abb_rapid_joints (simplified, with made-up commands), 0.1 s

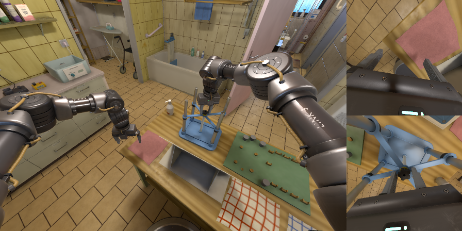R joints 98 8 -129 49 -65 30 -46, 678 -219 209, 0 0 -100, -2 100 0, 39. L joints 84 26 -106 82 -71 -3 146, 563 228 108, 0 0 -100, 0 -100 0, 110. Torso joints 715. Base. Camera 132 -4 729, 71 -3 -71, -5 -100 0
T_ROB_R: MoveAbsJ [98.4,7.7,-128.8,49.1,-65.3,30.2,-46.2], v10, fine, tool0;
T_ROB_R: g_MoveTo 39.5;
T_ROB_L: MoveAbsJ [83.9,25.6,-105.7,81.6,-71.1,-2.7,146.3], v10, fine, tool0;
T_ROB_L: g_MoveTo 110.0;
Set_torso [714.7];
Set_base [0.0,0.0,0.0];

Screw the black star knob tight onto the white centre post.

T_ROB_R: MoveAbsJ [98.4,7.9,-128.9,49.8,-64.7,29.9,-75.0], v30, fine, tool0;
T_ROB_L: MoveAbsJ [83.7,25.6,-105.8,81.4,-70.8,-2.8,146.2], v10, fine, tool0;
Set_torso [717.0];
